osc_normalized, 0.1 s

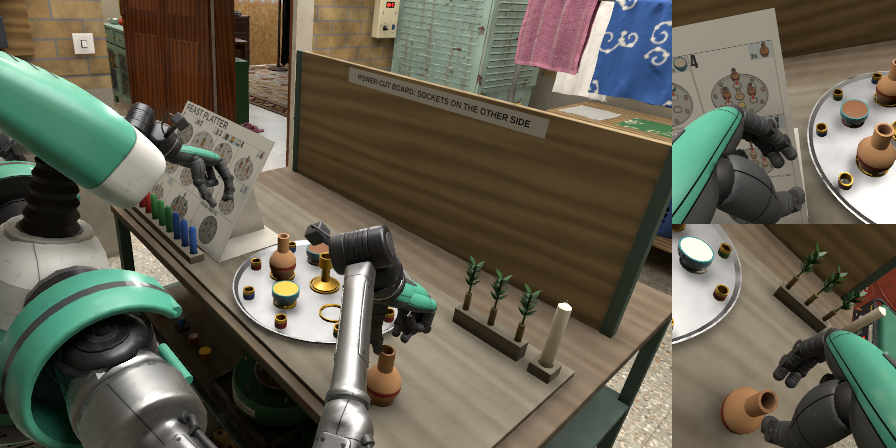R 451 -299 134, -1 0 -100, 100 4 -1, 36, tips 15 21 124, 23 72 125, 6 73 125, -10 40 66, -22 39 59. L 455 221 168, 15 -42 -89, -97 -25 -4, 26, tips 15 -26 125, 24 -67 126, 6 -68 125, -10 -40 66, -21 -39 60. Base. Camera -28 -672 620, 61 65 -45, 75 -65 7

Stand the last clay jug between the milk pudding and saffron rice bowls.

[0.000, 0.000, 0.000, 0.000, 0.000, 0.000, 0.25, 0.000, 0.000, 0.000, 0.000, 0.000, 0.000, 0.000, 0.000, 0.000, 0.000, 0.000, 0.000, 0.000, 0.000, 0.000, -0.011, 0.143, 0.032, 0.079, 0.028, -0.021, 0.44, 0.000, 0.000, 0.000, 0.000, 0.000, 0.000, 0.000, 0.000, 0.000, 0.000, 0.000, 0.000, 0.000, 0.000, 0.000, 0.000, 0.000, 0.000]
